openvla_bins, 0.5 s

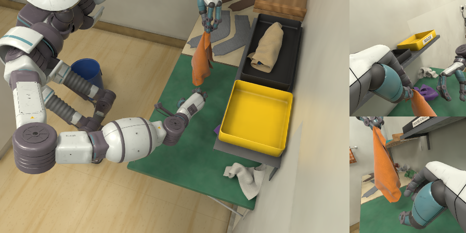R 62 -84 1248, -8 -29 95, 88 -47 -7, 39, tips 21 29 153, 30 88 154, 6 88 155. L 132 -349 1150, 3 86 52, -51 -43 74, 0, tips 18 -46 154, 26 -63 155, 6 -57 153. Base. Camera 1918, -1 -56 -83

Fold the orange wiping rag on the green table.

124 119 117 173 127 156 95 128 126 128 128 130 128 128 131 128 116 121 98 129 158 150 0 128 128 128 128 128 128 128 128 128 128 128 128
